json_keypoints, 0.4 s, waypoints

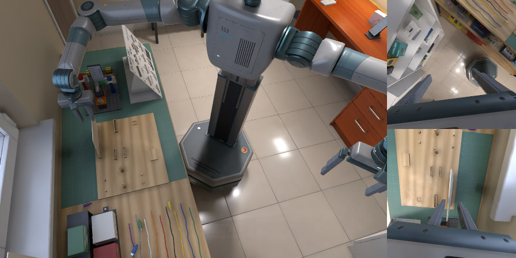R 572 -499 976, -1 0 -100, 66 -75 0, 39. L 434 532 1218, 0 0 -100, 0 -100 0, 128. Base. Camera 930 214 1928, -49 -23 -84, -48 87 5
{"right": {"points": [572.8, -498.1, 1095.7, 552.7, -476.5, 975.7, 591.2, -520.7, 975.6]}, "left": {"points": [434.0, 532.6, 1337.6, 433.7, 458.5, 1217.7, 433.6, 606.5, 1217.6]}, "base": [0.0, 0.0, 0.000]}

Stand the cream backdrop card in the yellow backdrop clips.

{"right": {"points": [581.4, -490.2, 1090.1, 561.0, -469.0, 970.2, 601.9, -511.0, 970.1]}, "left": {"points": [433.2, 532.3, 1337.9, 432.9, 458.3, 1218.0, 432.9, 606.3, 1217.9]}, "base": [0.1, 0.1, 0.000]}
